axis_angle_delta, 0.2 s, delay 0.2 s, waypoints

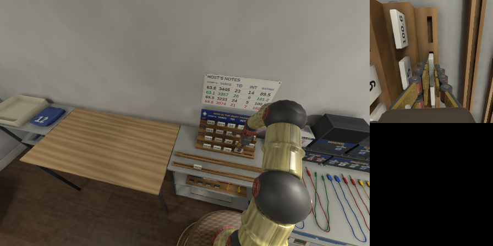R 591 -261 82, 2 -1 -100, -95 30 -2, 9. Base. Camera 58 182 992, 67 -5 -74, -8 -100 0

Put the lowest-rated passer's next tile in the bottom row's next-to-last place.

position: 0.0 0.0 -1.3; gripper: 0.0
base: 0.1 0.0 0.0
